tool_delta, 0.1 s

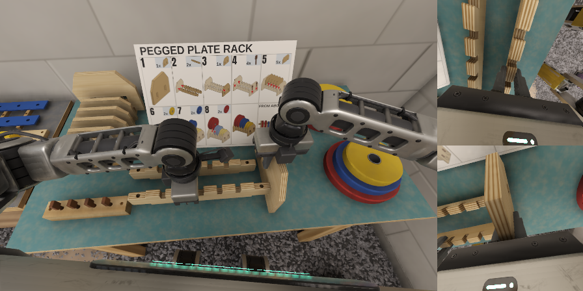R 133 431 236, 0 100 0, 100 0 8, 15. L -68 453 169, -1 100 0, 9 0 -100, 18. Base. Head 4 56. Camera 526, 0 83 56, 100 0 0

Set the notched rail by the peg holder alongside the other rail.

R500500499500500500486 L506500499500500499482 B500500500 E500499
